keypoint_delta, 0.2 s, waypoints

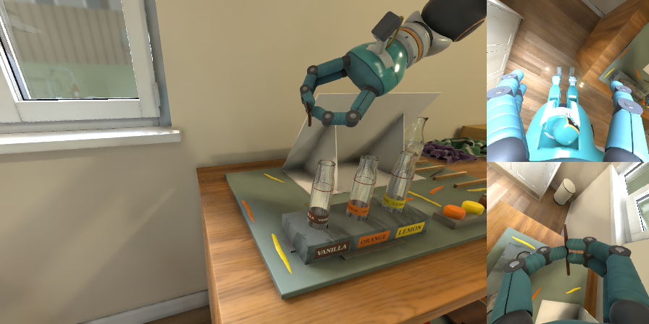R 108 37 332, -82 57 -2, -45 -62 65, 0, tips 0 -10 129, 12 6 131, -12 6 131. L -223 -137 154, 0 100 0, 70 0 72, 126, tips 0 75 145, 12 -74 147, -12 -74 147. Base. Head -46 21. Camera 292, 0 36 93, 100 0 0

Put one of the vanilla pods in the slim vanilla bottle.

R507504492490486501492483512t500503498i500497499m500496498 L500500500 B500500500 E501500
